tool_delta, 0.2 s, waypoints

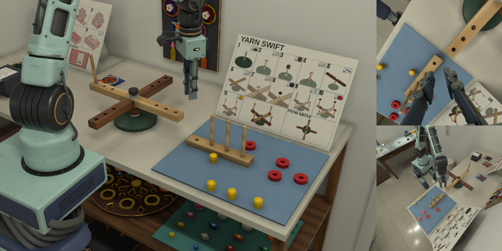R 7 631 1196, 1 100 0, -35 0 94, 24. Base. Camera 1610, 0 54 84, 100 0 0

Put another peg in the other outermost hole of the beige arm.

R473458510500499499500 B500500500
